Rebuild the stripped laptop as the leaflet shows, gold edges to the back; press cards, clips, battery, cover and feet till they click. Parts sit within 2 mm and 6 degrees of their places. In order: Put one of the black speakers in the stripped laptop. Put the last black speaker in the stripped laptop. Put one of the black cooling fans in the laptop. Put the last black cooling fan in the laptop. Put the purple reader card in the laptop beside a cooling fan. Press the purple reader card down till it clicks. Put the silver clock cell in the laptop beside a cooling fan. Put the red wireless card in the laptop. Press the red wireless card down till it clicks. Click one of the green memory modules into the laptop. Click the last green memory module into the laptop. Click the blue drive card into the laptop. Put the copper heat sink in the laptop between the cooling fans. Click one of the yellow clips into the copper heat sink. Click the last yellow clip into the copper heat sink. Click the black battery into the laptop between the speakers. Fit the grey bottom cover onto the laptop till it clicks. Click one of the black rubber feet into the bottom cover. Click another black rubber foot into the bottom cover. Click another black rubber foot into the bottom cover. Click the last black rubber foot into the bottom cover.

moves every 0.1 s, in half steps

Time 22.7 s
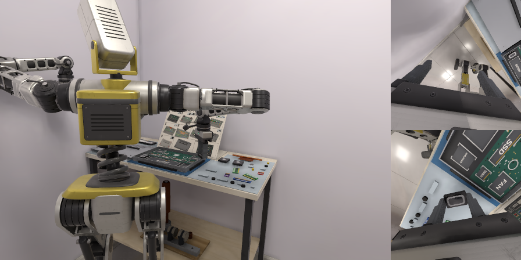C511 R509585518500600500473500596049e559512466 L346532528500600500599500514110e305489470

R436502522500568500500
R433504519500566500500
R432508515502566501500
R438516504501564503500
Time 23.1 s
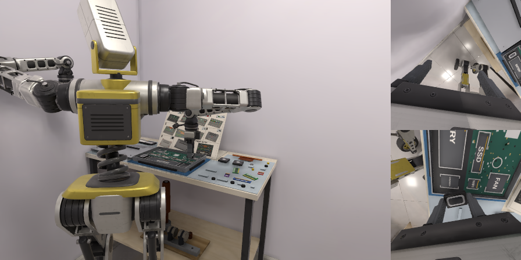C511 R494586521500600500522500598049e556513485 L346532528500600500599500514110e305489470

R448522495499556502500
R466528493500540500500e483504549
R481530493500524500500
R494518498500512500500
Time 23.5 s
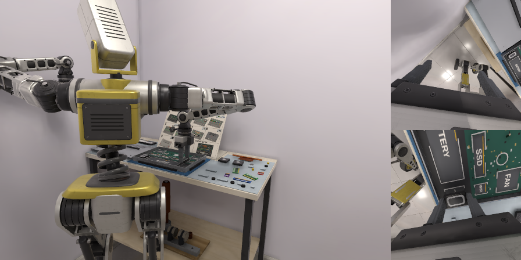C511 R488591520500600500546500589049e553514496 L346532528500600500599500514110e305489470

R499506497
hold
hold
hold
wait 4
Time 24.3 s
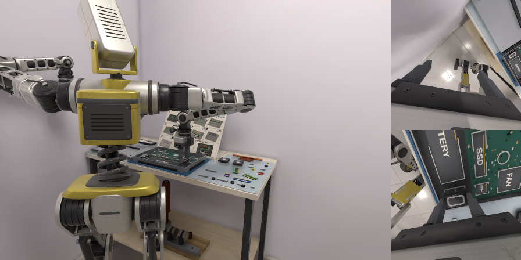C511 R488592519500600500547500588049e553515496 L346532528500600500599500514110e305489470

R501508503501500496500
R503516503500500494500
R502520501500500494500
R500518500
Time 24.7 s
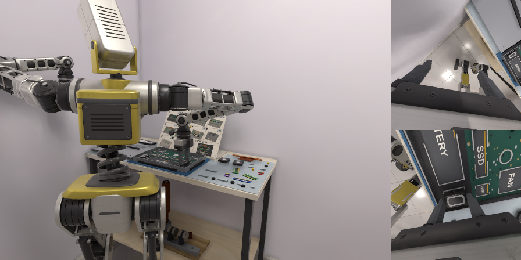C511 R488595520504600500547498588049e551516499 L346532528500600500599500514110e305489470

R500514500501500498500
R500510500
R500506500
R500504500
